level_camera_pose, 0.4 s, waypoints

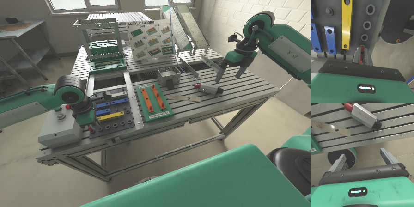R 350 298 443, 0 100 0, 95 -1 30, 110. L -262 427 259, 0 100 -1, 32 -1 -95, 10. Camera 479, 0 74 68, 100 0 0
R588575361500600500595499530110 L434607315500600499532499405010

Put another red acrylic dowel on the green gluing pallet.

R588575361500600500595500530110 L439599318500600499532499405000
